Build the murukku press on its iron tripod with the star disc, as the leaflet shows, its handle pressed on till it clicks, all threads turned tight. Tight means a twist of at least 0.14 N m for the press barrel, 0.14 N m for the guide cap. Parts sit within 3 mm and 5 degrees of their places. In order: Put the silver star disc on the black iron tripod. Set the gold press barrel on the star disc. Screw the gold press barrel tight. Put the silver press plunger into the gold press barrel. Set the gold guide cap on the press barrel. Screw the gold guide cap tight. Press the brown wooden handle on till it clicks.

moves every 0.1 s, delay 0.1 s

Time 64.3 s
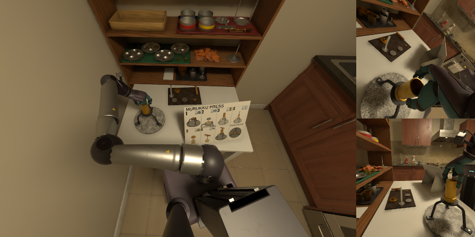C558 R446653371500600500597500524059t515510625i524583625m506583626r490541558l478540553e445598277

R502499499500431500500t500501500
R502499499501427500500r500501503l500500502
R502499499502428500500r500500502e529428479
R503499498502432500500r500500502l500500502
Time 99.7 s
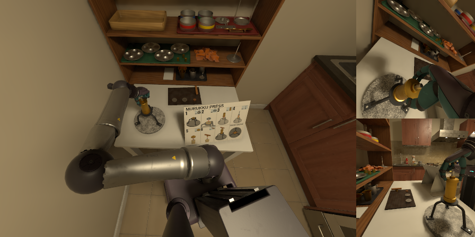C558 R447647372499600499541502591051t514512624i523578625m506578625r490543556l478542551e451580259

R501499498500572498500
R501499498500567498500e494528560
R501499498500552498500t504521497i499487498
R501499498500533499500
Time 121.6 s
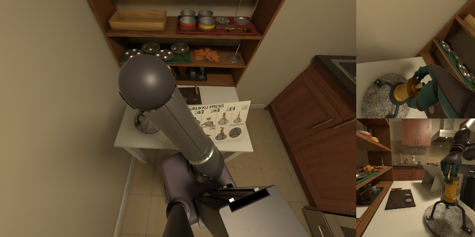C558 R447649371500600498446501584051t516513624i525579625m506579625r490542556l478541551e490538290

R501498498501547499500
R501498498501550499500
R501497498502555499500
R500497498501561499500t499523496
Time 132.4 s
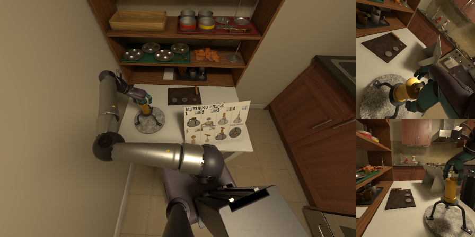C558 R447648371501600500600499509057t515511624i524583626m506583626r490540566l479539559e446598281

R503451500500499501500t500504500i499500500m500500499e505479503
R510452506500498501500t501514498i499494499m500494498r500500497l500501498e506479506
R521462514500497500500t501522495i499490498m500489497l500500497e506482509
R535477525500497500500t500502500i500497500m500497500r500500501l500500501e505489516
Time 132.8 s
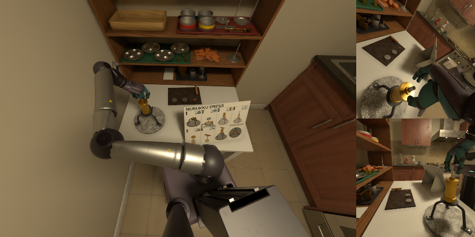C558 R448634372500600500599500511037t516524623i523575625m506575624r490540564l479539558e447591283

R546491534500496500500t499490502i501503501m500503502r500500502l500500502e505494521
R554503539500495500500l500500502e505498524
R557511542500495500500i500502500e506501528
R559516542500495500500m500501500e506505531
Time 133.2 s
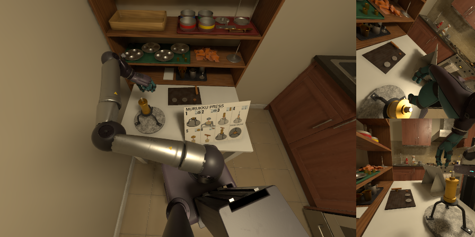C558 R459631381500600500599500514039t515520624i524575625m506575626r490540566l479539559e448590288

R559519542500495500500
R558521542501495500500
R558523542501495500500
R557525542501495500500
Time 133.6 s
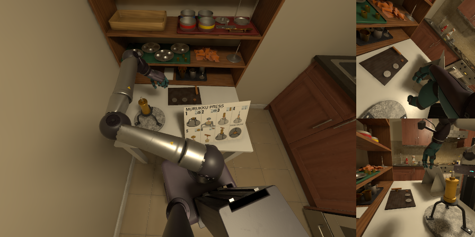C558 R477637394500600499598500520042t515518624i523575625m506576626r490540566l479539559e451591298

R557526541501495500500e514513540
R556528541501495500500e516514540
R556529541501495500500e519515542
R555530540501495500500
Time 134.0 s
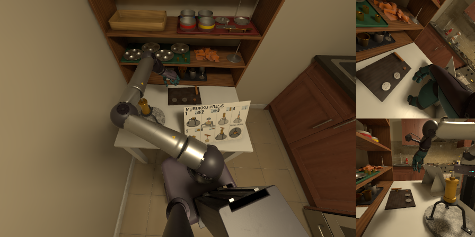C558 R494645407500600499597500525042t515518624i523575625m506576626r490540566l479539559e455594310

R555530540501495500500
R555531540501495500500
R555532540501495500500
R554534539500495500500e534519542
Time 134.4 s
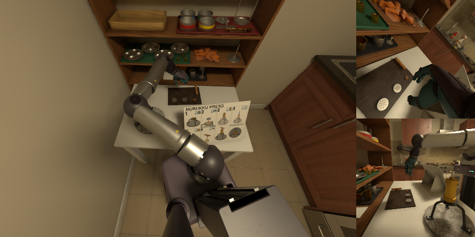C558 R510654420500600500595500530042t515518624i523575625m506576626r490540566l479539559e462597323

R553535539500495500500e537524542
R552537538501495500500
R552538538501495500500
R550540537501495500500
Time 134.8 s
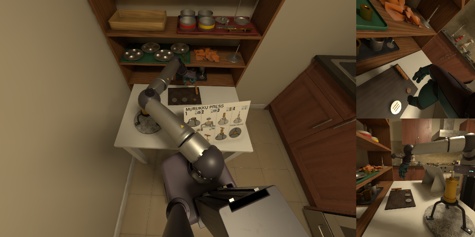C558 R529666434500600499593500536042t515518624i523575625m506576626r490540566l479539559e477605339

R548543535501495501500
R540542529501496501500
R530539521501497501500
R518529513501497500500
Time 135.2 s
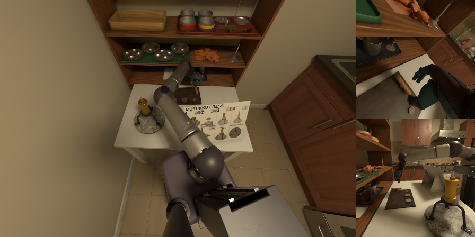C558 R541678443500600499592500540042t515518624i523575625m506576626r490540566l479539559e488611347

R509518506
hold
R501502500500500500500
R501500500
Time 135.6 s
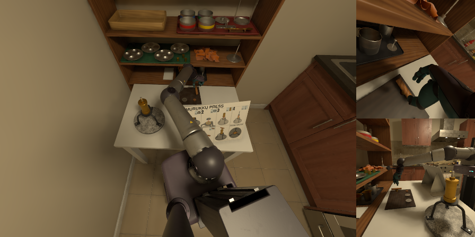C558 R546685447500600500591500542042t515518624i523575625m506576626r490540566l479539559e493615350

hold
hold
hold
hold
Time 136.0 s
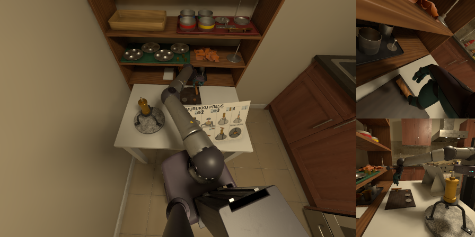C558 R546686447500600500591500542042t515518624i523575625m506576626r490540566l479539559e494616350

hold
hold
R499499499
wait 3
R500500499t500501500m500498500
R500507499t500504499i500499500m500498499
R500515499t501509499i500497500m500496499r500500498l500500498
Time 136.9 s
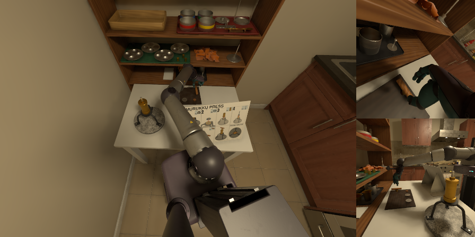C558 R546686447500600500591500542042t515518624i523575625m506575626r490540566l479539559e494616350

R501522499t500501500i500499500m500499500r500500501l501500500
R501524499t500497500r500500501l500500501e505519501
R501525499
R500523499t500498500m500501500
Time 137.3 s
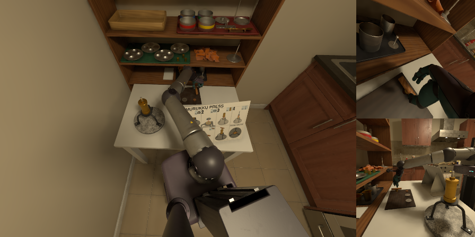C558 R545691447500600499591500542037t515522624i523574625m506573625r490540566l479539559e494619350

R500520499
R500515500
R501510499
hold
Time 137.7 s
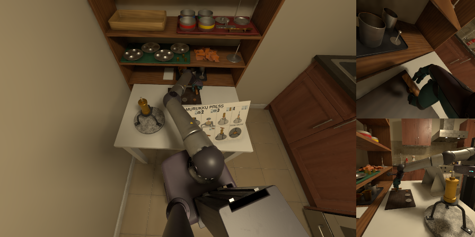C558 R545698447500600500591500542039t515520624i523574625m506574625r490540566l478539560e496624350

hold
hold
hold
Rt500504500i500496500m500495500
hold
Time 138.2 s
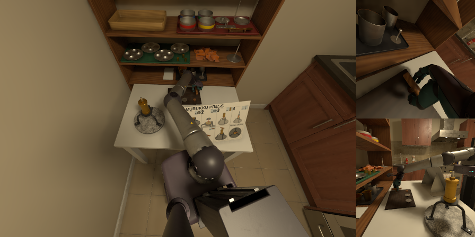C558 R545699447500600500591500542039t515520624i523574625m506574625r490540566l478539560e496624351

Rt500504500i500496500m500495500
Rt500503500i500496500m500495500
Rt500503500i500496500m500495500
Rt500503500i500496500m500495500
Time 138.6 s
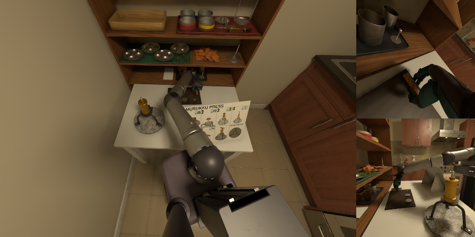C558 R545699447500600500591500542028t515525624i523568625m506567625r490540566l478539560e496624351

Rt500503500i500496500m500495500
Rt500503500i500496500m500495500
Rt500503500i500495500m500495500
Rt500498500i500495500m500499500
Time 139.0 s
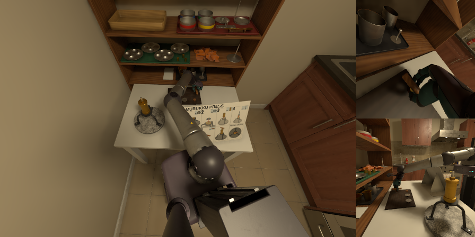C558 R545699447500600500591500542019t515528624i524564625m506561626r490540566l478539560e496624351

Rt500503499i500498499m500498498
Rt501512497i499496498m500494497r500500497l501500498
Rt502520494i498492497m499491496
Rt502520494i498490497m499490496r500500497l501500497
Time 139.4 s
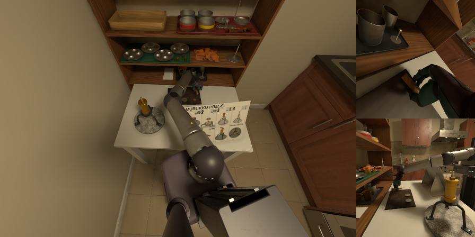C558 R545699447500600500591500542016t515530624i523562625m506560625r490540565l479539559e496624351

R500497499t501515496i499492498m500492497r500500497l501500497
R501495499m500492497r500500497
R500491499r500500497l500500498
R500486500r500500497l500500498
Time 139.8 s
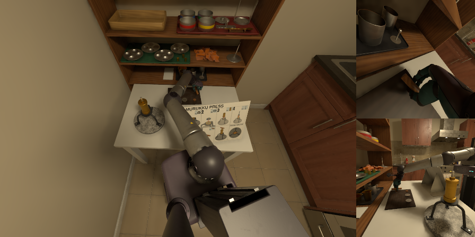C558 R545699447500600499591500542014t515531624i523561625m506559625r490540561l479539555e496624351

R499480499501499500500
R498473497500497500500r500501497l500501498
R490466491500494500500
R479459482500491500500
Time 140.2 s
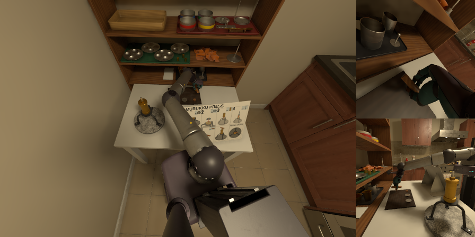C558 R545693447500600500590500544013t515531624i523561625m506559625r491540558l479540553e494621350

R467456473500488500500r499501499l500501499e453461473
R459456466500486500500t501516494m500492496e448458464
R454457463500485500500t501518494i499491497m500490496r499501499l500501499e450458460
R452459461500484500500t502521492i499490496m500489495r500501499l500501499
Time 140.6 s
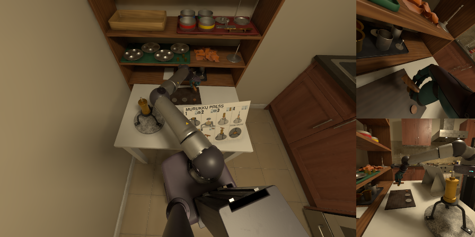C558 R535680439500600500584500555013t515532624i523561625m506559625r490541557l478541552e482609343

R451460460499484500500t502522492r500502499
R450461459499484500500
R450462459499484500500
R449463459499484500500e474459448
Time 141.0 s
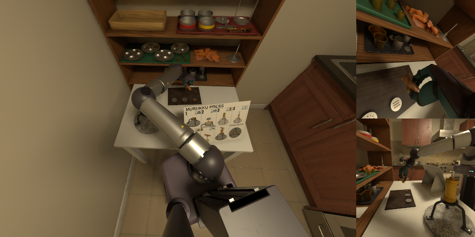C558 R520667427500600500573500568013t515532624i524560624m507559625r490543556l478542551e468595329

R449464459500484500500e478462447
R449464458500484500500e481464445
R449464458500484500500e485465444
R449464458499485500500e490467444
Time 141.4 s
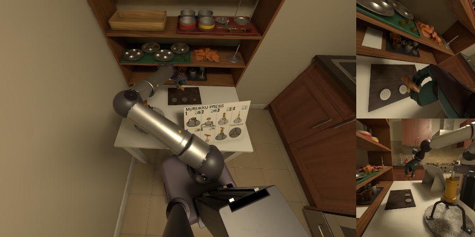C558 R503656415500600501560499580013t515532624i524560624m507559625r490543556l478542551e461582313

R449465459499485500500e493469444
R448466459499484500500e497471444
R448466458499484500500e499474444
R448467457499484501500e502476445
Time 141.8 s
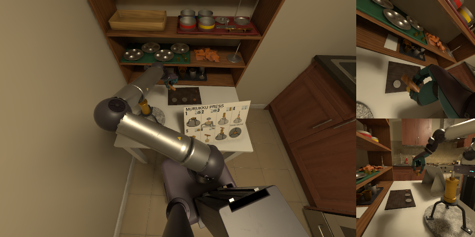C558 R487645402501600500546499589013t515532624i524560624m507559625r490543556l478542551e458572295

R448468457500484501500t503522492m498488494
R448468458500484501500
R447469458500484500500
R447470457499484500500
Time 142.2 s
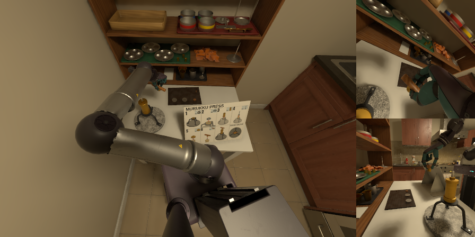C558 R470635389500600500530500595012t515532624i524560624m505558625r490543556l478542551e459564278

R447472457499485500500e510489455
R449475459500485500500e510492459
R456483464500487500500e508496467
R467493473500490500500e505498477
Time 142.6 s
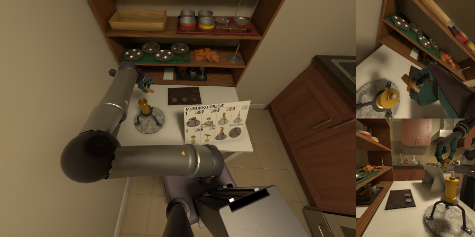C558 R454627377500600500514500599012t515532624i524560624m505558624r490543556l478542551e462560264

R480501483499493500500e503499487
hold
R497502496
hold
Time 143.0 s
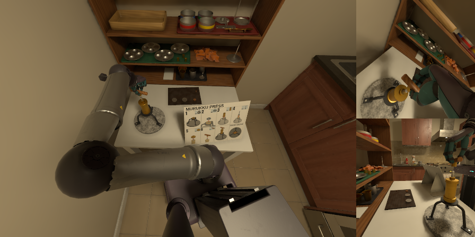C558 R447627371501600500506500600012t515532624i524560624m505558624r490543556l478542551e463559258

R501499499500500501500
R501499499
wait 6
R503499499
hold
hold
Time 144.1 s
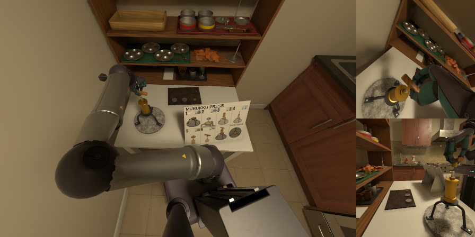C558 R446627371500600500506500600012t515532624i524560624m505558624r490543556l478542551e463559258

hold
hold
R501502500499495497500t504530486i497487495m500485492
R500505500497491494500t504532485i497486495m500484492
R500507501496487492500t504533484i497484494m500482491
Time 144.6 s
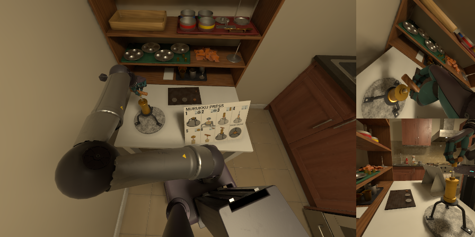C558 R447627371501600499505501600012t515532623i524560624m505558624r490543556l478542551e464559258

R500509500496486491500t504533485
R500512500497488493500
R500514499
R501516499499496498500
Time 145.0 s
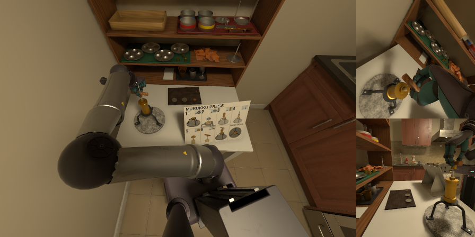C558 R447630371510599496492505600012t515533623i523560625m505558625r490543556l478542551e465557262

R502517499
R502516499t503530487i498485494m500483491
R502514498t502523491i499488496m500486493
R503512498
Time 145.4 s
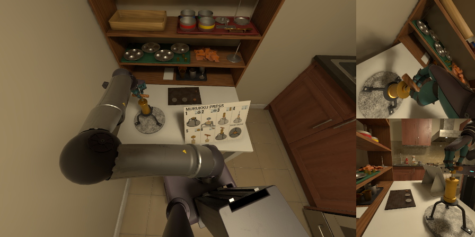C558 R447635371512599496489506599012t515533623i523560625m505558625r490543556l478542551e464558263

R503514497t502527489i498487496m500485493
R502514497t502530487i497486495m500484492
R502514497t504533485i496484493m499483491
hold
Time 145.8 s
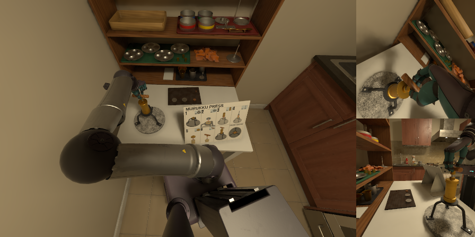C558 R447636372511599497489505599012t516532623i525560625m507558625r490543556l478542551e463558264

hold
hold
hold
R503502500t505531487i498484494m504484493e497504499
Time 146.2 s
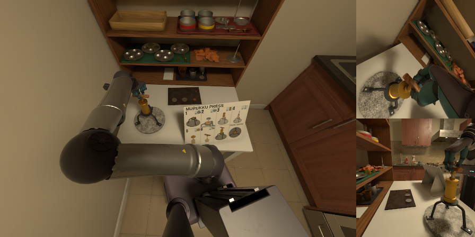C558 R446636372511599496488505599011t514533623i523560625m502558624r490543556l478542551e463558264

R501491501t504528488i498484494m504486493
R500480500t502527489i498485495m502488494
R499473500t499524491i498485495m498488494
R500468500
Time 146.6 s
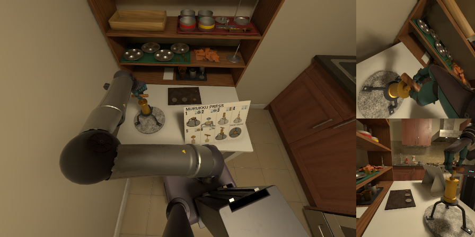C558 R447635371512599495489506599013t517532623i524562626m507557625r490543556l478542551e464558262

R501470500
R501478500t502525490
hold
R501493499t502524491
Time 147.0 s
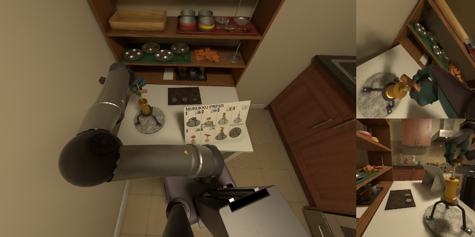C558 R447627371512599496489506599012t515532624i524562626m506557625r490543556l478542551e466556262

hold
hold
hold
hold
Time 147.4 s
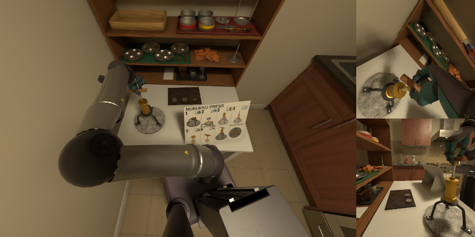C558 R447626371512599496489506599012t515532624i524562626m506557625r490543556l478542551e466555262

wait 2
R502507499500503500500
R502515499500507500500
R502523499500509500500
R502524499500510500500t503524491i498487496m500489495
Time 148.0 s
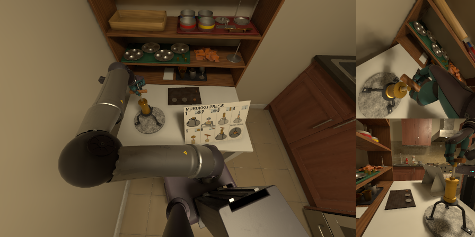C558 R447629371512599495492506600012t515532624i524562626m506557625r490543556l478542551e465557262

R503521499500509500500
R503515499500507500500e488516499
R502509499e492511499
Re495507499
